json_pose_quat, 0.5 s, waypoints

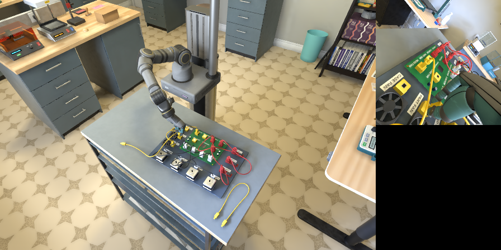R 476 329 903, 4 0 -100, -1 100 0, 1, tips 10 28 105, 13 48 107, 5 37 56. Base. Camera 1005 855 1758, -51 -45 -73, -62 78 -5
{"arm": {"position": [0.476, 0.329, 0.903], "rotation": [0.020, -0.006, 1.000, -0.001], "gripper": 0.001, "thumb": [0.010, 0.028, 0.105], "index": [0.013, 0.048, 0.107], "middle": [0.005, 0.037, 0.056]}, "base": [0.000, 0.000, 0.000]}

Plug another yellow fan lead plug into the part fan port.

{"arm": {"position": [0.476, 0.329, 0.902], "rotation": [0.002, -0.007, 1.000, -0.004], "gripper": 0.000, "thumb": [0.012, 0.037, 0.103], "index": [0.015, 0.039, 0.104]}}
